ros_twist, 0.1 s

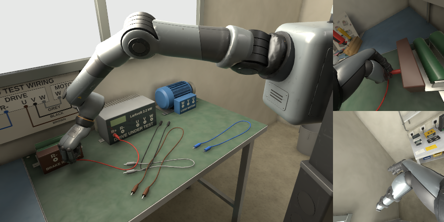R 449 -307 566, 76 52 -39, 42 -85 -32, 96, tips 17 -13 122, 29 106 123, 6 107 125, -18 107 121. L 216 789 53, 10 10 -99, 78 -63 1, 0, tips 14 -42 123, 24 -56 125, 6 -52 124, -13 -41 64. Base. Camera -473 518 566, 88 -11 -46, -14 -99 -3

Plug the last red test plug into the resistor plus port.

right_twist: {linear: {x: -0.002, y: -0.004, z: 0.001}, angular: {x: 0.00, y: 0.00, z: 0.00}}
right_gripper: {position: 0.096}
right_thumb: {thumb_x: 0.000, thumb_y: 0.000, thumb_z: 0.000}
right_index: {index_x: 0.000, index_y: 0.000, index_z: 0.000}
right_middle: {middle_x: 0.000, middle_y: 0.000, middle_z: 0.000}
right_ring: {ring_x: 0.000, ring_y: 0.000, ring_z: 0.000}
left_twist: {linear: {x: 0.039, y: 0.016, z: 0.002}, angular: {x: -0.04, y: -0.03, z: -0.02}}
left_gripper: {position: 0.000}
left_thumb: {thumb_x: 0.000, thumb_y: 0.000, thumb_z: 0.000}
left_index: {index_x: 0.000, index_y: 0.000, index_z: 0.000}
left_middle: {middle_x: 0.000, middle_y: 0.000, middle_z: 0.000}
left_ring: {ring_x: 0.000, ring_y: 0.000, ring_z: -0.013}
cmd_vel: {linear: {x: -0.001, y: 0.000}, angular: {z: 0.01}}
